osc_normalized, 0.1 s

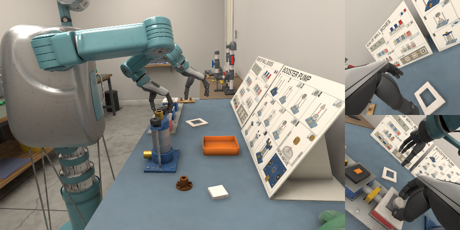R 401 -44 95, 0 3 -100, 94 -34 -1, 38, tips 15 20 124, 21 73 125, 4 73 125. L 574 -11 136, -1 5 -100, -99 -16 0, 89, tips 15 5 124, 21 -99 125, 4 -99 125. Base. Camera 263 -971 382, 19 93 -31, 97 -22 -7

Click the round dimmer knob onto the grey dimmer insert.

[0.001, 0.009, 0.027, 0.000, 0.000, 0.000, 0.21, 0.000, 0.000, 0.000, 0.000, 0.000, 0.000, 0.000, 0.000, 0.000, 0.000, 0.000, 0.000, 0.000, 0.000, 0.000, -0.86, 0.000, 0.000, 0.000, 0.000, 0.000, 0.000, 0.000, 0.000, 0.000, 0.000, 0.000, 0.000]
